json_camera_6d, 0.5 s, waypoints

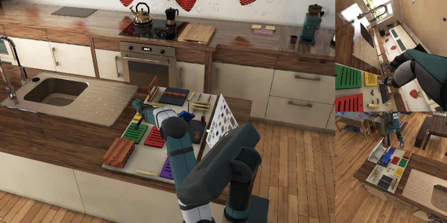R -144 -3 1631, 6 30 95, -57 -77 28, 28, tips 15 25 124, 21 68 125, 4 69 125. Base. Camera 1227, -2 -81 -59
{"arm": {"position": [-0.144, -0.003, 1.631], "rotation": [-0.820, 0.559, -0.127, -0.570, -0.773, 0.277], "gripper": 0.028, "thumb": [0.015, 0.025, 0.124], "index": [0.021, 0.068, 0.125], "middle": [0.004, 0.069, 0.125]}, "base": [0.000, 0.000, 0.000]}

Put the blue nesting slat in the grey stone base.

{"arm": {"position": [-0.139, -0.004, 1.631], "rotation": [-0.821, 0.557, -0.129, -0.569, -0.775, 0.276], "gripper": 0.028, "thumb": [0.015, 0.025, 0.124], "index": [0.021, 0.068, 0.125], "middle": [0.004, 0.069, 0.125]}, "base": [-0.036, 0.003, -0.176]}
